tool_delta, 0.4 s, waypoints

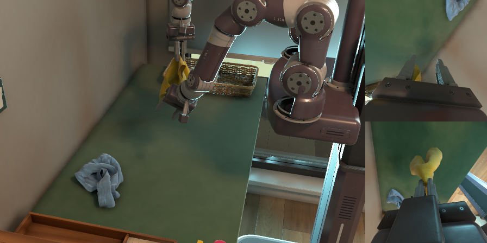R 4 680 1540, -1 100 0, 97 1 24, 10. L -36 768 1297, -45 76 47, -86 -51 -1, 51. Base. Camera 1744, 1 53 85, 100 -2 0

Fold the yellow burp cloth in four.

R492487499500500508496 L468491498517476480500 B500500500
